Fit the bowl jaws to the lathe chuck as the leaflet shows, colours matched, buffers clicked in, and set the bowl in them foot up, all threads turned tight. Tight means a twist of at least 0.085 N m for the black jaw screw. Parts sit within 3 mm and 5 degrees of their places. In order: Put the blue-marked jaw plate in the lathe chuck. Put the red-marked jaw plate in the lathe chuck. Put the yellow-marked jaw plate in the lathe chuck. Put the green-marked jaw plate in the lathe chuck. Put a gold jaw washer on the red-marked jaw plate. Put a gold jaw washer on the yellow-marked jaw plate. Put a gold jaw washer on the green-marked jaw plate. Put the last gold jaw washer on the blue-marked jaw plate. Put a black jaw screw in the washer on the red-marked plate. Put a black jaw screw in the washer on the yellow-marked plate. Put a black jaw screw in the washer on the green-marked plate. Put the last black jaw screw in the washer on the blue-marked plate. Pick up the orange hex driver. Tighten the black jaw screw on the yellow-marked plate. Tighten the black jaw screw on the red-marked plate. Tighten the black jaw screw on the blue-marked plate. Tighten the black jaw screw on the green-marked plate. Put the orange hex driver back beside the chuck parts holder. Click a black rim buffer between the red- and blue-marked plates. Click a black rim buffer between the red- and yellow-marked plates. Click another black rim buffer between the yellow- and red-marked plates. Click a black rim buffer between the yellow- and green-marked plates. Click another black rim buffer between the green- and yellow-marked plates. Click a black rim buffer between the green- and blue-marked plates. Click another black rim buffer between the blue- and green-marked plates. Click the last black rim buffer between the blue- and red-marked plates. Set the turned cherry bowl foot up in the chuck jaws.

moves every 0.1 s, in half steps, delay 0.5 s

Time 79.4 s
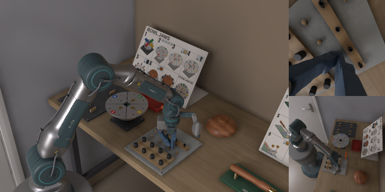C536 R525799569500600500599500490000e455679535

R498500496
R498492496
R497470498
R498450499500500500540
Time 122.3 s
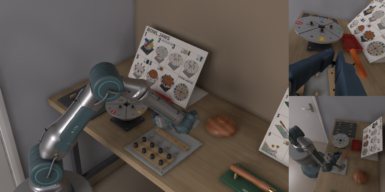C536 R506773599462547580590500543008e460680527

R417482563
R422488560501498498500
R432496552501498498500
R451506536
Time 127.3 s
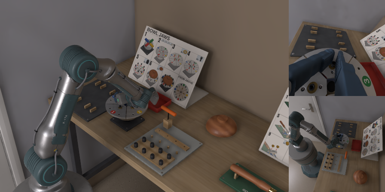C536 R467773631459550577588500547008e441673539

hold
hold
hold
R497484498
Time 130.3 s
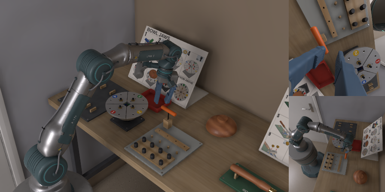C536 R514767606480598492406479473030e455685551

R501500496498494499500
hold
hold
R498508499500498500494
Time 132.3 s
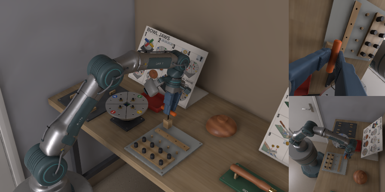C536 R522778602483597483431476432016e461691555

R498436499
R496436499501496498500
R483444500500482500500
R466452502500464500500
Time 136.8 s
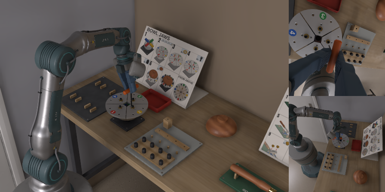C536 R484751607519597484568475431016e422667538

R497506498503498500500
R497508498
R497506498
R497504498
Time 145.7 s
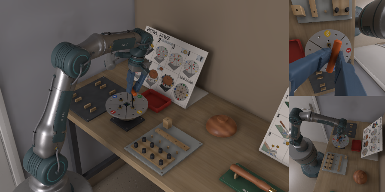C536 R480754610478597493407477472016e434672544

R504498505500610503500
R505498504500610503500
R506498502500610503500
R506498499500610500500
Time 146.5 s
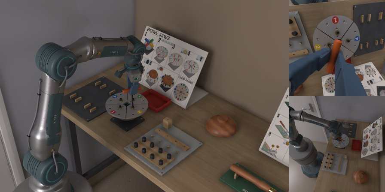C536 R482754614497597524488476596016e423665530

R504498491502610501500
R503498490502610504500
R501498488502606504500
R498498489502592501500
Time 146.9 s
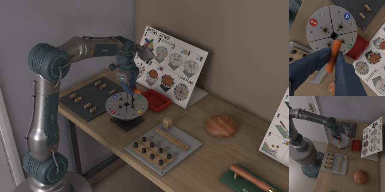C536 R484754613516597518562476574016e419664529

R496498492500568500500
R497492498500522500500
R497486500502478501500
R496486502502450501500
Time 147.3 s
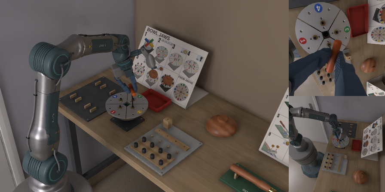C536 R485754612524597504596476516016e419665532

R495490504500434500500
R495496506500416500500
R492496507501400498500
R490496503501392498500
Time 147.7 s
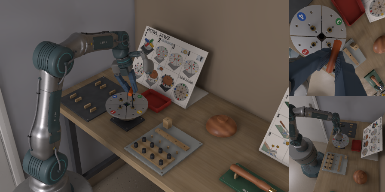C536 R485753611524597497596476487016e420666535

R489496502501390498500
R489496502500390500500
R487496501500388500500
R487496498500386500500
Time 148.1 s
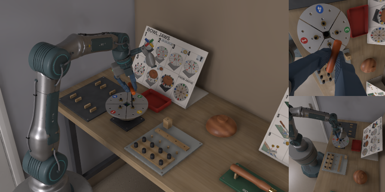C536 R485752613521597510587477543016e419665530

R486498495500386500500
R485498494500384500500
R486498492500384500500
R488496489498384499500
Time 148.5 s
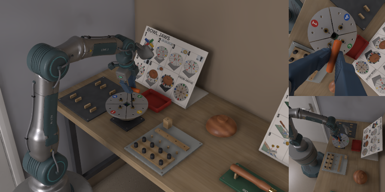C536 R482752613507597523528476593016e419664528

R489496487497384500500
R491498486497384500500
R495498486499384502500
R498498486500384500500
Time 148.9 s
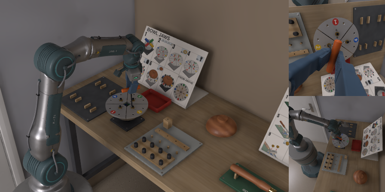C536 R480752612487597520448476582016e425666532

R499498484498384499500
R501498486497384498500
R504496488498384499500
R504496491498384499500
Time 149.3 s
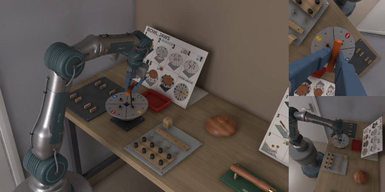C536 R479752610476597504404476514016e431669539

R506496492500384497500
R506496495500384497500
R508496496498386499500
R507496498498400499500
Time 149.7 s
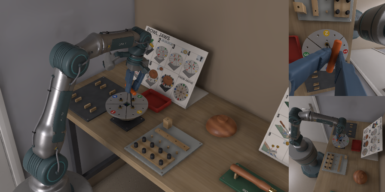C536 R479752608482597484427476437016e432672544

R504498501500418497500
R503496500501448498500
R498496499501478498500
hold
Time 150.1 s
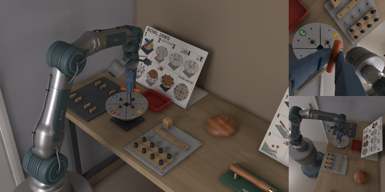C536 R481752607500597476500476403016e428671545

hold
R505498504498500499500
R510498510
R509502509
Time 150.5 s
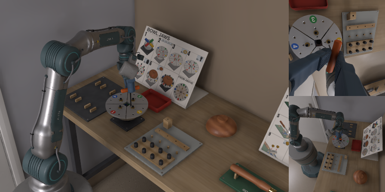C536 R482751607510597478538476411016e426669543

R502504501498500499500
R498506496
R497508498500506500500
R495504496502528501500
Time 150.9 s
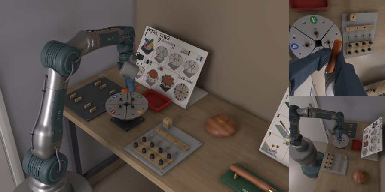C536 R484752608511597478539475411016e426670544

R492500494500554500500
R489498495499582502500
R488498496499600502500
R487498498500608503500
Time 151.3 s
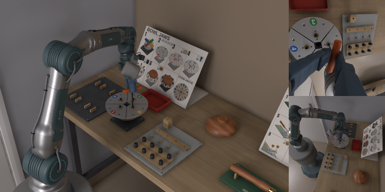C536 R484753609511597477538474411016e427670545

R486498499502610501500
R487498501502610501500
R489498505502610501500
R491498506500610500500
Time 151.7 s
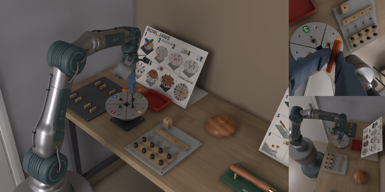C536 R483754608497597475484475405016e431673548

R492498507500610500500
R494498508500610500500
R497498508500610500500
R500498507500610500500
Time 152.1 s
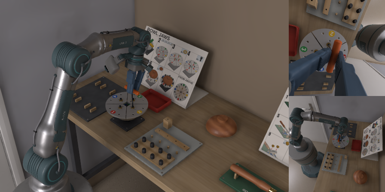C536 R481754609480597486420475446016e434673546

R501498506500610500500
R504498505499610502500
R504498505499610502500
R505498504499608502500
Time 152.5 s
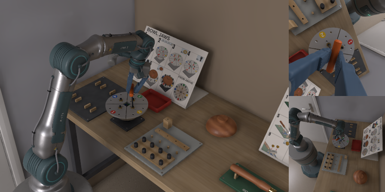C536 R480754611476597506405476522016e432670539

R506498502499608502500
R507498498499610502500
R507498498499610502500
R506496495499610502500
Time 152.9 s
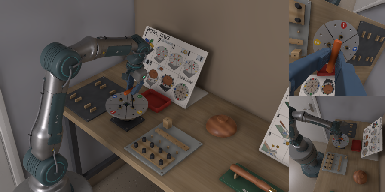C536 R481754613488597522451475584016e426666532

R505496494500610503500
R504496491502610501500
R504498491502608501500
R503498490500608503500
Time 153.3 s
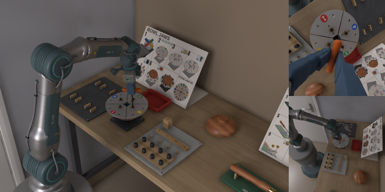C536 R483754614507597523527476593016e420664528

R501498488500606503500
R500498490500592500500
R499496492500568500500
R498492496500524500500
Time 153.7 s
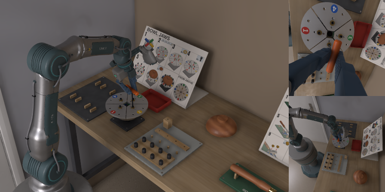C536 R485754613521597513582475552016e418664529

R497486500500480500500
R496484502500450500500
R495490504500432500500
R494496508501412498500
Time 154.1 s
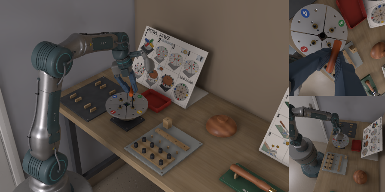C536 R485754611524597496596475486016e420666535

R491496509501396498500
R488496506500388500500
R486496505500388500500
R488498503500390500500
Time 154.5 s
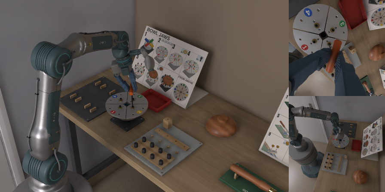C536 R485752611524597500597476503016e420666534

R486496502502390501500
R486496499502388501500
R485496497500384500500
R485498494500384500500
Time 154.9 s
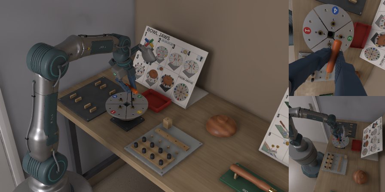C536 R483752613515597518561476576016e418664528

R486498492500384500500
R487498491500384500500
R488496489498384499500
R491496489498384499500
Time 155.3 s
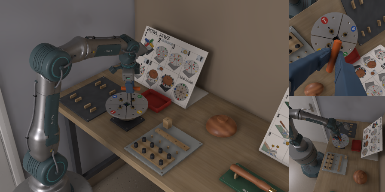C536 R481752614499597524496476597016e420665528

R492498487497384500500
R495498486497384500500
R499498487498384499500
R501496488498384499500
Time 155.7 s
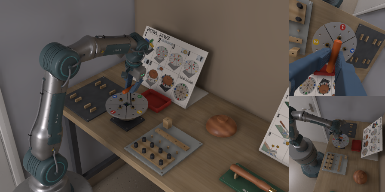C536 R478752612480597513418476551016e428668535

R503498490498384499500
R503496492498384499500
R503498492498384499500
R506496495500384497500
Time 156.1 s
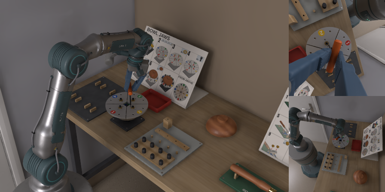C536 R478752610477597493407476471016e432671543

R507496498500386497500
R506496499500400497500
R503496502500420497500
R502496501500452500500
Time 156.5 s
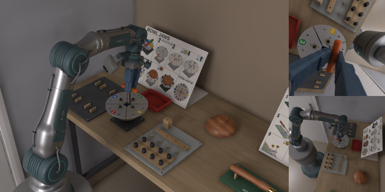C536 R479752609487597479452476415016e432672546

R498496499500482500500
hold
hold
R510498497
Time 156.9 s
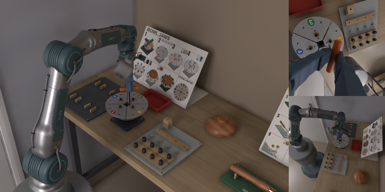C536 R481752609508597477531476408016e426670544

R521500495500500497500
R518504496
R504506498
R497508498
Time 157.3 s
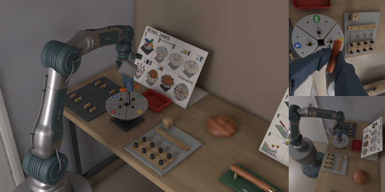C536 R481752609510597478539476411016e426670544

R497508498500504500500
R495504496500528500500
R492498497500556500500
R491498496499582502500
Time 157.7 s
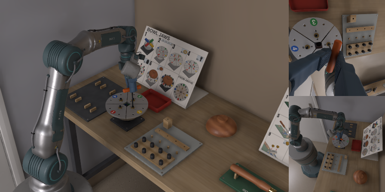C536 R484753609510597477538475411016e427670545

R488498496500600503500
R487498498502608501500
R486498499501610498500
R487498501500610500500
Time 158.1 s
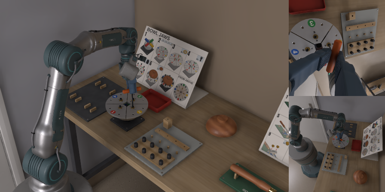C536 R484754608506597476519475405016e428671546

R490498503502610501500
R492498504502610501500
R492498507500610500500
R494498508500610500500
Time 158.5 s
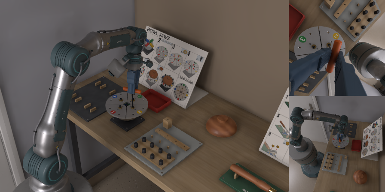C536 R481754609487597479447475419016e433673547

R495498506500610500500
R498498506499610502500
R500498507499610502500
R502498507499610502500
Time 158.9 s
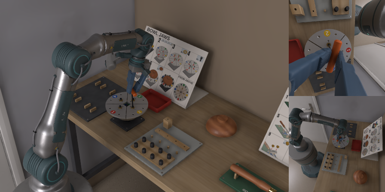C536 R480754610476597496405476482016e434672543

R504498505500610500500
R506498502499608502500
R507498500499608502500
R506498499499610502500
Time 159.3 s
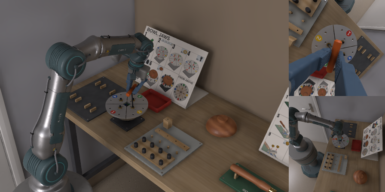C536 R480754612479597513417475549016e431669537

R505498496499610502500
R506498495500610503500
R506498495500610503500
R505498494499610502500
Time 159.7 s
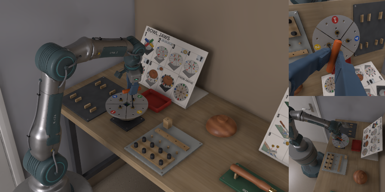C536 R482754614497597524488475596016e423665530

R504498491499610502500
R503498490502608501500
R501498488502606501500
R498498489502592501500
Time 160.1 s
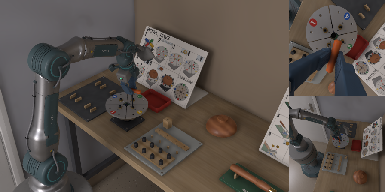C536 R484754613513597521555475580016e419664528

R499498492502568501500
R498492496500522500500
R497486500500480500500
R496484502500450500500
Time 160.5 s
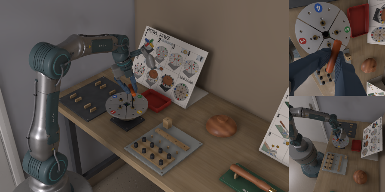C536 R485754612524597502597475506016e420665533

R495490504500434500500
R494496505500414500500
R491498509501398498500
R488496506501392498500
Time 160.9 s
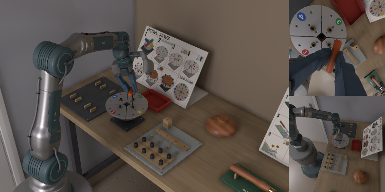C536 R486754611524597495595476482016e421666536

R488494503501390498500
R488496503500390500500
R486496502500390500500
R486498499500388500500
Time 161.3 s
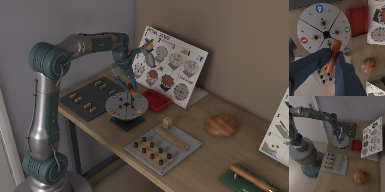C536 R485753612522597508591477535016e419665531

R485498497500386500500
R485498494500384500500
R486496492500384500500
R487496491497384500500
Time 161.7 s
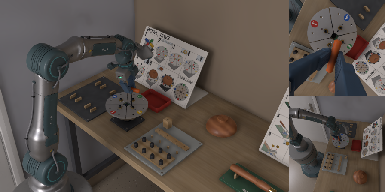C536 R482752614509597522537476590016e418664528

R488498489497384500500
R491498489497382500500
R493498485500384500500
R496498485498384499500
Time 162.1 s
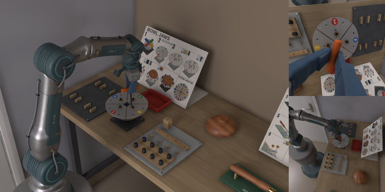C536 R479752613488597521449476582016e425666532

R498498486498384499500
R500496490498384499500
R503496490498384499500
R503496490498384499500
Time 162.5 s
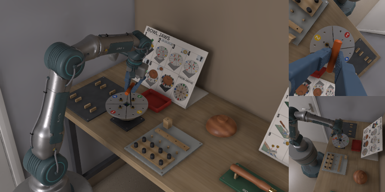C536 R478752611476597504404476515016e431669539

R505496494498384499500
R505498496497384498500
R506498499500386497500
R506496499500398497500
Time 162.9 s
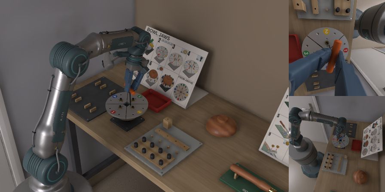C536 R478752609482597485426476437016e432672545

R504494498500418497500
R502496501501448498500
hold
hold
